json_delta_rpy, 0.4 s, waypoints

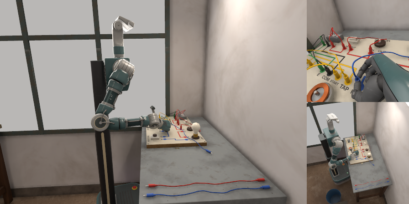R 328 -84 851, 5 74 -67, 100 -5 1, 2, tips 17 35 107, 18 57 109, 7 46 62, -10 43 56, -22 42 50. Base. Camera -75 -1246 1323, 27 94 -22, 96 -28 -2

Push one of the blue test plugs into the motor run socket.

{"arm": {"position": {"x": -0.2, "y": 0.1, "z": -1.1}, "rotation": {"roll": 0.0, "pitch": 0.0, "yaw": -0.1}, "grip": 0.00, "thumb": {"thumb_x": 2.4, "thumb_y": 14.0, "thumb_z": -7.0}, "index": {"index_x": 3.0, "index_y": -13.0, "index_z": -8.0}, "middle": {"middle_x": 0.0, "middle_y": 0.0, "middle_z": 0.1}, "ring": {"ring_x": -0.3, "ring_y": -0.2, "ring_z": -0.7}, "little": {"little_x": -0.3, "little_y": 0.2, "little_z": 0.0}}, "base": {"forward": 0.0, "left": -0.1, "turn_left": -0.1}}
